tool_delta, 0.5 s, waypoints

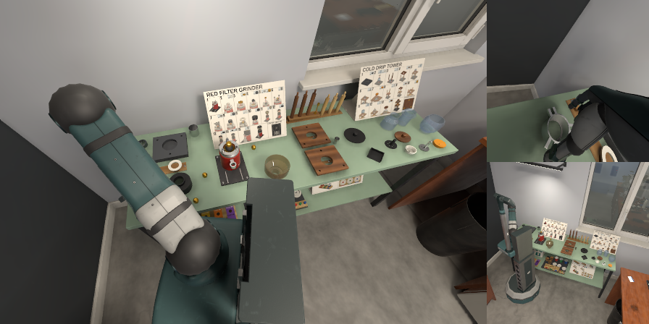R -457 805 435, -1 100 -1, -70 0 71, 60, tips 15 -5 124, 15 98 126, 7 43 74. Base. Head -86 54. Camera 861, 0 81 58, 100 0 0

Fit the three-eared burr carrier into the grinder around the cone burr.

R497496524500499499493t500506500i500495500m500500500 B500500500
